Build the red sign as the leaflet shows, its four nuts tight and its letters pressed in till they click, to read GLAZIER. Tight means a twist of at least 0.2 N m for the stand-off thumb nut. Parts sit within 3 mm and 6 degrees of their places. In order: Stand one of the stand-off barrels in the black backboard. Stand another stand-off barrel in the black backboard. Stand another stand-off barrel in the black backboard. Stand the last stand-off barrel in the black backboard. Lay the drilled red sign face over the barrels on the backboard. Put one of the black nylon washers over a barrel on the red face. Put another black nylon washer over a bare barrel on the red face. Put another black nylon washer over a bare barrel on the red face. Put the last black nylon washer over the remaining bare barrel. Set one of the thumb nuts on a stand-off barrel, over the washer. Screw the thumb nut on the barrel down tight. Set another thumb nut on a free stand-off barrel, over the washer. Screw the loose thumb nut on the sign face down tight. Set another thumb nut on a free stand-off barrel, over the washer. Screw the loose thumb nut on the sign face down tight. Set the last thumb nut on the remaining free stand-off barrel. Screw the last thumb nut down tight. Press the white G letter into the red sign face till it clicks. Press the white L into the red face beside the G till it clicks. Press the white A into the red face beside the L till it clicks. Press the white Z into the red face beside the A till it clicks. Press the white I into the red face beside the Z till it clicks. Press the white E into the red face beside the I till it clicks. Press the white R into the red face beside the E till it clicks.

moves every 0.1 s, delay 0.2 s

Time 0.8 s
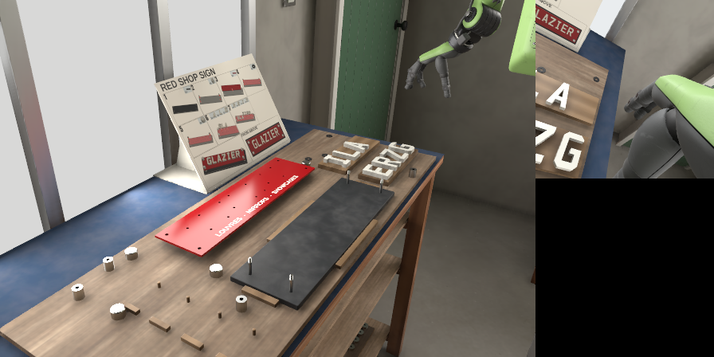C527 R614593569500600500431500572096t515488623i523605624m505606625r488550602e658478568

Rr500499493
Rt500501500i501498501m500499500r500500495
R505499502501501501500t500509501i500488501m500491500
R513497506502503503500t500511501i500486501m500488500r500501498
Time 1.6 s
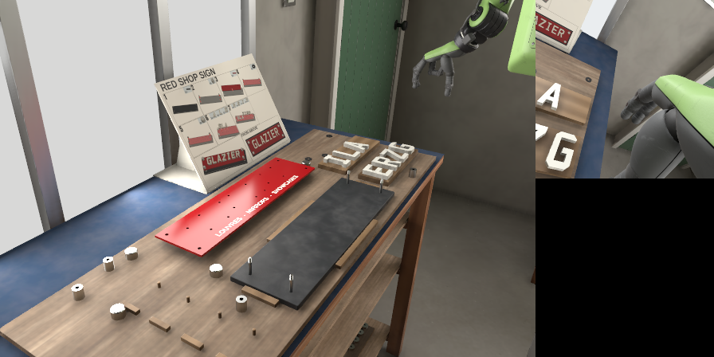C527 R619592572495600503434494575075t515502624i523591626m506593625r490540566e679485569

R513500506504504505500t500513500i500488500m501488500
R513501505504504505500t500510500i500488500m500488500
R512502505504505504500t500508500i500495500m500490500
R511502506504505504500t500502500i500496500m500495500
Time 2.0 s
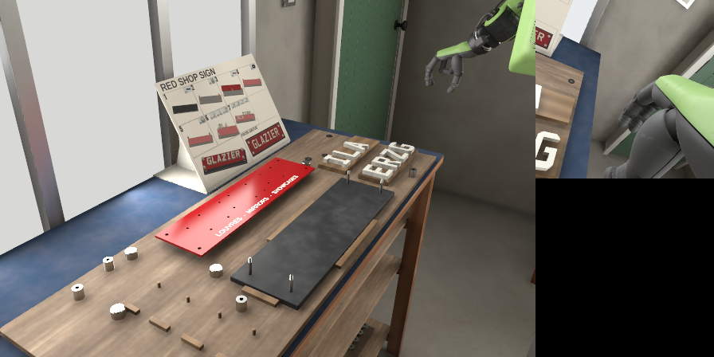C527 R626591575487599509439485578043t515518624i523575625m507578625r490540566e704501563

R508503506504505504500t500503500m500497500
R506504505504505504500i500497499m500498499
R505504505504506504500t500508498i500495499m500495498r500500498
R504505505504506503500t500502500i500499500m500499500r500500499
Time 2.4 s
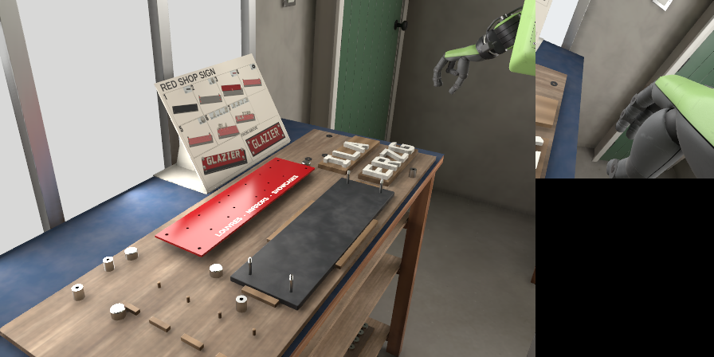C527 R630592578483597515446478581033t515523624i523570625m506570625r490540566e716514555

R502506506504506503500t500499500i500501501m500501501r500500501
R499507506504507502500r500500501
R497507506503507502500
R494507506502507501500
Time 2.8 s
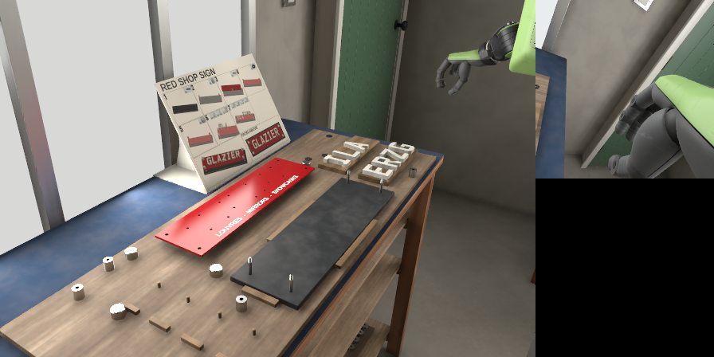C527 R631595580480595522454471584027t515526624i523568625m506568625r490540565e724536542

R491508508502507500500
R487508510501507500500
R483508513499507499500
R479509515497507497500
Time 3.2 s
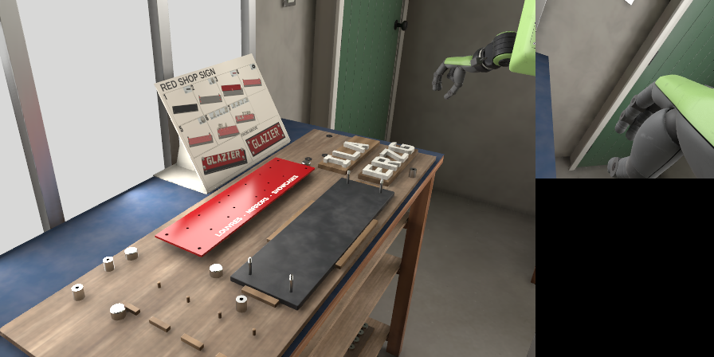C527 R629599584482594528465467588030t515524624i523569626m506569625r490540566e716567525

R475508517495507496500
R471507519493506496500
R469505520491505495500
R469504520489504494500
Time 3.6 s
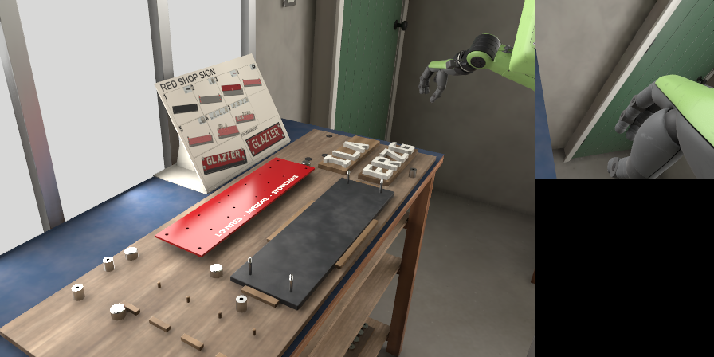C527 R621602590487596525473472592030t515524624i523569626m506569625r490540566e697583521

R469502520488503494500
R469501520487502495500
R477500514490501496500
R490499506
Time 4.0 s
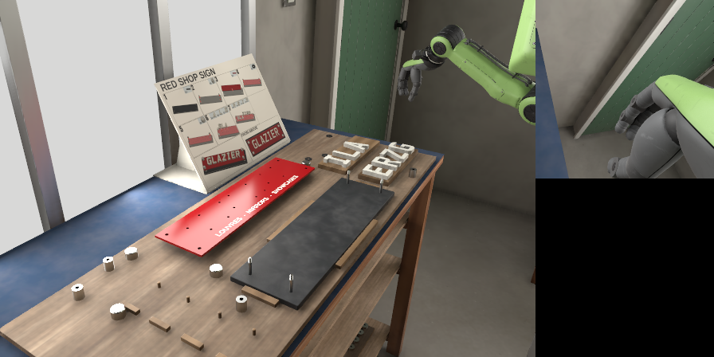C527 R605605599497600506477493597030t515524624i523569626m506569625r490540566e662588531

hold
hold
hold
hold
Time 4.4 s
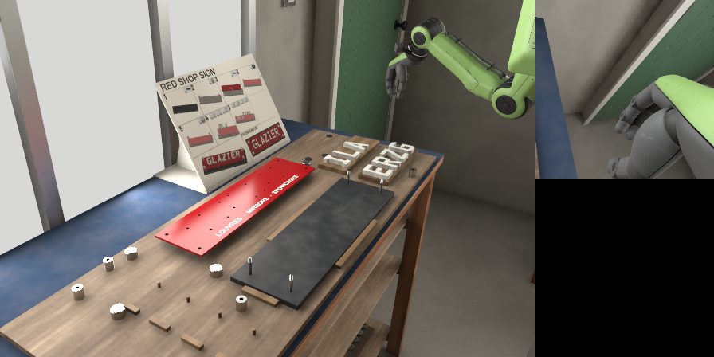C527 R601604601500600500478500597030t515524624i523569626m506569625r490540566e657586533

B499500501
B493500506
B482500516
B469499527
